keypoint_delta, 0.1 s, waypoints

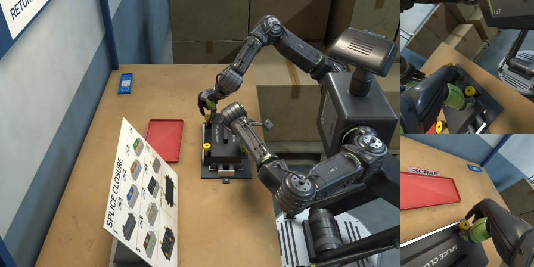R 4 902 1223, -1 100 0, -64 -1 76, 17, tips 15 24 125, 15 69 125, 7 43 74, -10 40 66, -22 39 59. L 132 902 1048, 0 100 0, -35 -1 -93, 17, tips 15 -24 125, 15 -69 125, 6 -44 74, -10 -40 66, -22 -40 59. Base. Camera 996, -2 63 78, 100 2 0

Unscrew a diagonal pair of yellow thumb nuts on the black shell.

R499501499491500499515500503t500500500i500500500m500500500r500500499l500500500 L499500501487501503514501497t499501500i500500500m500500500r500500500l500500500 B500501500
